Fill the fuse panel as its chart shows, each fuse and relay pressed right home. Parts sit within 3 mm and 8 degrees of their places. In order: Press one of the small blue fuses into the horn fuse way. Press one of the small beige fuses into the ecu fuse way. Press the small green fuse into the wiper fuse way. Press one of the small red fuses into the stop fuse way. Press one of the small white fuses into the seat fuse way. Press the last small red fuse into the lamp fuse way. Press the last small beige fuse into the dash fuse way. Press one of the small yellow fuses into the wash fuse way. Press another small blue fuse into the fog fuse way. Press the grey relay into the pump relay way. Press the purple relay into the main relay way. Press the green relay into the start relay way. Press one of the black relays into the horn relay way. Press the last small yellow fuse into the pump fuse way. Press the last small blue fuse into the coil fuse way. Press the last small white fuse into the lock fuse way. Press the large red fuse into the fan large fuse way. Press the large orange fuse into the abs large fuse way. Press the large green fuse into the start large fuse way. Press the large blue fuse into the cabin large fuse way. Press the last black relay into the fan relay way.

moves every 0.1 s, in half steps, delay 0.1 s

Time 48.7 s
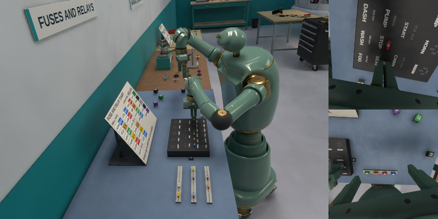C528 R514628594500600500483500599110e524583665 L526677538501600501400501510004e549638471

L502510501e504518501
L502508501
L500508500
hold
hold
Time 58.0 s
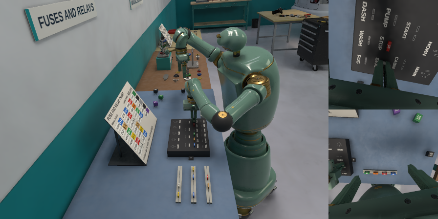C528 R514628594500600500483500599110e524583665 L526679538501600501400501509004e550640471

hold
hold
L501502498
L501498498
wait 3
L501500496
L500502496
L500504496
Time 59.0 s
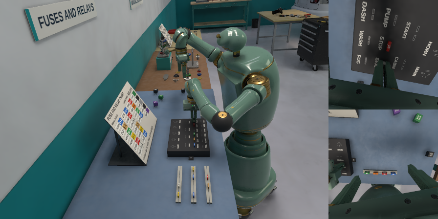C528 R514628594500600500483500599110e524583665 L526679538501600501400501509004e550640471

L500508496
hold
hold
L500502496
L500496496
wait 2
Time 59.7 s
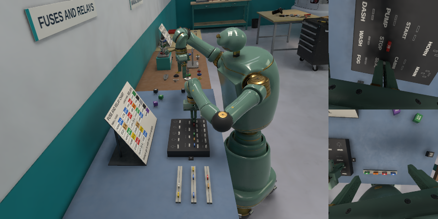C528 R514628594500600500483500599110e524583665 L526679538501600501400501509004e550640471

L501486496
L501478496
L501476498
L500480500
L500488500
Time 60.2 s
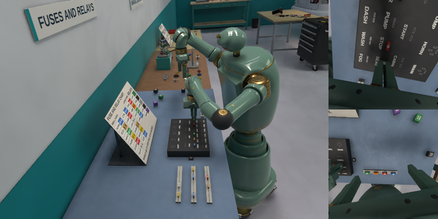C528 R514628594500600500483500599110e524583665 L526675538501600501400501509004e550637471

hold
hold
L502502501
L501506503
L502508505e498516506
L502510505
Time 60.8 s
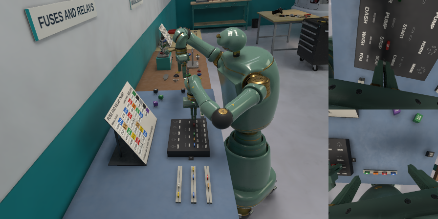C528 R514628594500600500483500599110e524583665 L526675538501600501400501509004e550636471

L501510503
L502510501
L500510500
L501508498
L503506499
